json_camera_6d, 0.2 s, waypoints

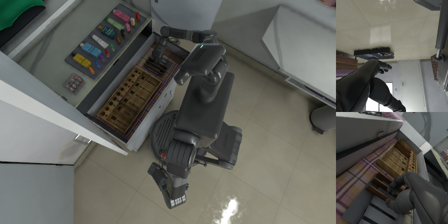R -63 -382 1378, -8 35 93, -49 80 -35, 15, tips 15 32 124, 24 61 126, 7 62 125, -10 40 66, -21 39 59. L 118 450 1202, 96 3 -29, -16 -78 -61, 96, tips 15 12 123, 21 -106 124, 4 -106 125, -13 -107 122, -28 -104 102. Base. Camera 1815, 7 -29 -95
{"right": {"position": [-0.063, -0.382, 1.378], "rotation": [0.870, 0.483, -0.103, -0.486, 0.802, -0.346], "gripper": 0.015, "thumb": [0.015, 0.032, 0.124], "index": [0.024, 0.061, 0.126], "middle": [0.007, 0.062, 0.125], "ring": [-0.010, 0.040, 0.066], "little": [-0.021, 0.039, 0.059]}, "left": {"position": [0.118, 0.450, 1.202], "rotation": [0.245, -0.627, 0.739, -0.162, -0.778, -0.607], "gripper": 0.096, "thumb": [0.015, 0.012, 0.123], "index": [0.021, -0.106, 0.124], "middle": [0.004, -0.106, 0.125], "ring": [-0.013, -0.107, 0.122], "little": [-0.028, -0.104, 0.102]}, "base": [0.000, 0.000, 0.000]}

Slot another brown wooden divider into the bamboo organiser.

{"right": {"position": [-0.064, -0.381, 1.377], "rotation": [0.870, 0.483, -0.102, -0.486, 0.802, -0.346], "gripper": 0.015, "thumb": [0.015, 0.031, 0.125], "index": [0.024, 0.062, 0.126], "middle": [0.007, 0.062, 0.125], "ring": [-0.010, 0.041, 0.066], "little": [-0.021, 0.039, 0.059]}, "left": {"position": [0.118, 0.450, 1.202], "rotation": [0.246, -0.628, 0.738, -0.162, -0.778, -0.607], "gripper": 0.096, "thumb": [0.015, 0.012, 0.123], "index": [0.021, -0.106, 0.124], "middle": [0.004, -0.106, 0.125], "ring": [-0.013, -0.107, 0.122], "little": [-0.028, -0.104, 0.102]}, "base": [0.000, 0.000, 0.000]}
